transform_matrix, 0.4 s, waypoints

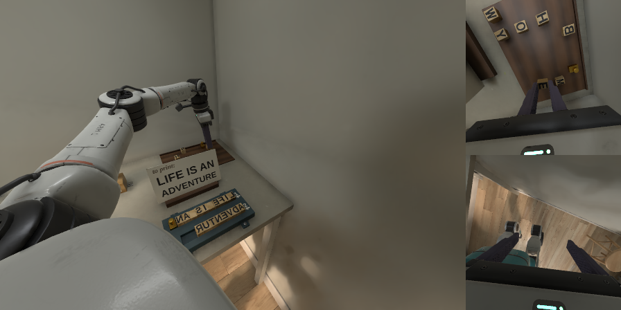R 273 -182 226, 0 0 -100, 0 -100 0, 128. L 510 610 78, 10 -4 -99, 40 91 0, 27. Base. Head 45 34. Camera 133 63 451, 58 59 -56, 71 -70 0
right matrix: 1.000 -0.001 -0.002 0.273 -0.001 -1.000 0.000 -0.182 -0.002 0.000 -1.000 0.226; gripper: 0.128
left matrix: -0.909 0.405 0.099 0.510 0.402 0.915 -0.042 0.610 -0.108 0.001 -0.994 0.078; gripper: 0.027
base: 0.000 0.000 0.000
head: 0.791 0.590

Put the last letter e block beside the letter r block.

right matrix: 1.000 -0.001 -0.001 0.273 -0.001 -1.000 0.000 -0.182 -0.001 0.000 -1.000 0.226
left matrix: -0.909 0.405 0.100 0.510 0.402 0.914 -0.042 0.610 -0.108 0.002 -0.994 0.078; gripper: 0.000
base: -0.060 0.000 -0.001
head: 0.789 0.589
